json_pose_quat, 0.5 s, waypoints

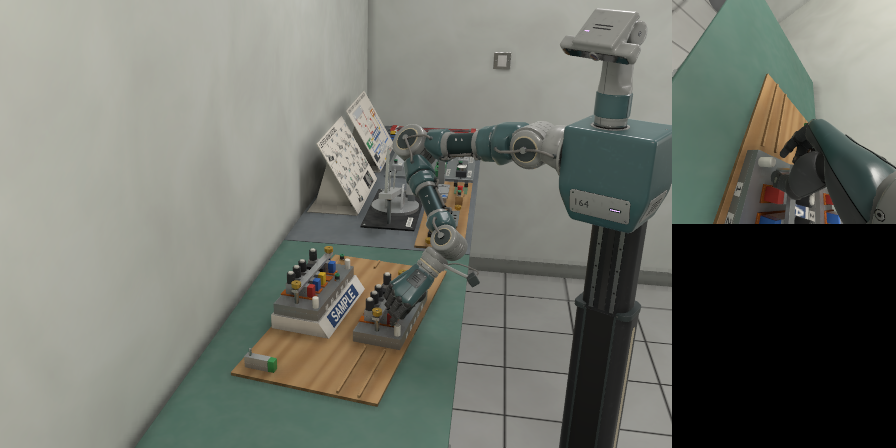R 349 -343 86, 3 -43 -90, 100 6 1, 12, tips 15 28 124, 15 66 125, 6 43 73, -10 40 66, -21 39 59. Base. Camera 1581 572 959, -69 -62 -38, -67 74 -1
{"arm": {"position": [0.349, -0.343, 0.086], "rotation": [0.163, 0.668, 0.711, -0.149], "gripper": 0.012, "thumb": [0.015, 0.028, 0.124], "index": [0.015, 0.066, 0.125], "middle": [0.006, 0.043, 0.073], "ring": [-0.010, 0.040, 0.066], "little": [-0.021, 0.039, 0.059]}, "base": [0.000, 0.000, 0.000]}

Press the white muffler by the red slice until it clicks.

{"arm": {"position": [0.348, -0.345, 0.090], "rotation": [0.046, 0.681, 0.730, -0.042], "gripper": 0.003, "thumb": [0.015, 0.034, 0.124], "index": [0.016, 0.059, 0.125], "middle": [0.006, 0.044, 0.074], "little": [-0.021, 0.039, 0.060]}}
